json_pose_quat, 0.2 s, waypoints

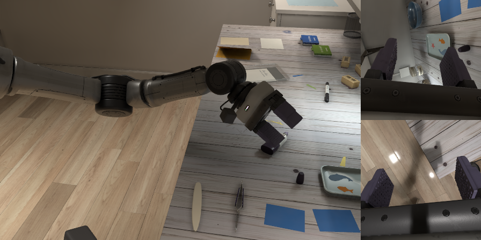R 574 -45 183, 8 59 -81, 99 -10 2, 94. L 681 492 161, 87 -22 -44, -41 18 -90, 66. Base. Camera 786 -186 603, -39 75 -54, 89 45 -1
{"right": {"position": [0.574, -0.045, 0.183], "rotation": [0.200, -0.704, -0.639, -0.237], "gripper": 0.094}, "left": {"position": [0.681, 0.492, 0.161], "rotation": [0.341, -0.495, 0.690, -0.404], "gripper": 0.066}, "base": [0.000, 0.000, 0.000]}

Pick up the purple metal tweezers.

{"left": {"position": [0.677, 0.467, 0.141], "rotation": [0.204, -0.565, 0.683, -0.415], "gripper": 0.064}}
